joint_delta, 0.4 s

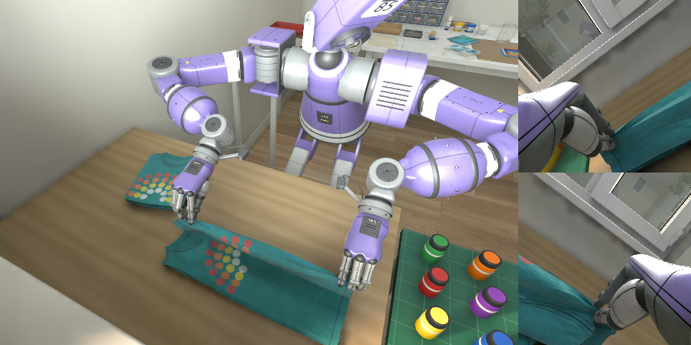R joints 124 57 -100 126 -161 68 -92, 588 -167 857, 43 0 -90, 90 1 43, 0, tips 16 36 125, 22 52 126, 1 50 126, -12 47 122. L joints -44 118 66 126 19 -61 91, 586 205 857, 42 1 -91, -91 0 -42, 0, tips 15 -38 125, 21 -51 126, 3 -51 125, -13 -47 122. Torso joints 278. Base. Camera 912 176 1404, -66 -33 -67, -44 90 -1

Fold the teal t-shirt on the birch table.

R500484509460491478494499t504537482i497477489m503490494r500501500 L501519504461489520505500t504465482i498523489m502510495r500499500 B500500500
